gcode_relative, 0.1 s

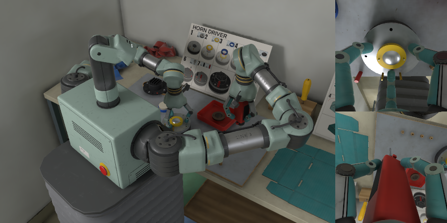R 449 -171 1053, -1 0 -100, 17 99 0, 41, tips 0 -28 144, 26 13 145, -25 13 145. L 419 132 870, 0 0 -100, 63 -78 0, 71, tips 0 43 146, 39 -22 146, -37 -21 146. Base. Camera -456 -784 1986, 51 57 -64, 71 -70 -5

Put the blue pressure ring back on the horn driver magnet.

T1 G91 G1 X0.0 Y0.0 Z0.0 A0.0 B0.0 C0.0 S26.1
T2 G91 G1 X0.0 Y0.0 Z7.0 A0.0 B0.0 C0.0 S70.0
T2 M100 (index) -1.4 0.4 0.0
